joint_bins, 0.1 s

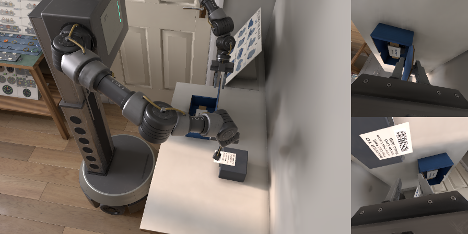R joints 76 31 -100 63 -49 26 38, 621 -204 143, 1 57 -82, -100 2 0, 44. L joints 85 25 -120 78 -27 22 60, 583 108 145, -2 -58 -82, 100 -2 0, 28. Torso joints 870. Base. Camera 542 -981 1156, -10 64 -76, 99 16 0

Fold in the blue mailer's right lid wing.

127 126 129 129 128 125 130 102 127 126 129 127 128 127 129 33 128 128 128 128
